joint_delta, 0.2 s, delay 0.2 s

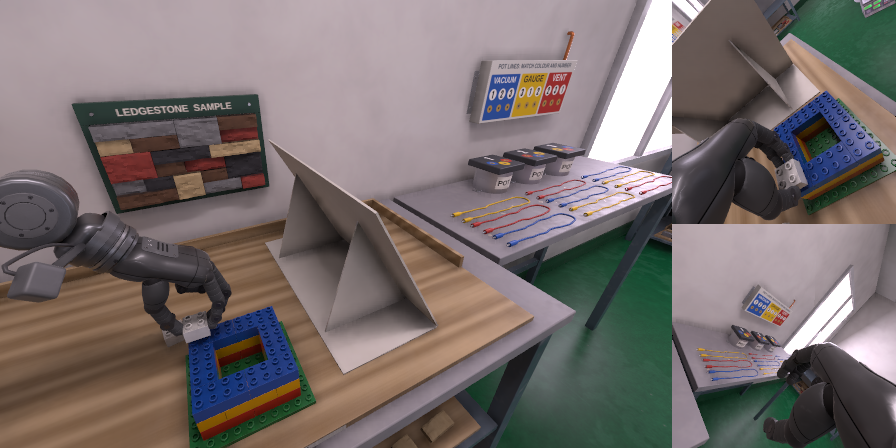R joints 148 70 -84 117 67 -97 55, 452 -371 361, 49 -18 -85, 80 -30 52, 50, tips 15 15 124, 24 80 126, 6 80 125, -10 40 66, -21 39 60. L joints 114 65 -86 111 110 -67 -14, 463 214 110, 1 0 -100, -50 87 0, 27, tips 14 -24 124, 23 -65 125, 6 -66 125, -10 -43 56, -22 -42 51. Torso joints 178. Base. Camera 175 4 426, 88 4 -48, 4 -100 -1

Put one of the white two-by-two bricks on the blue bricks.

R501500500499500500500501t500500500i500500500m500501501r500500500l500500500 L507507474513490524502485t502484496i499510497m500508497r500500500l501500500 B500500500
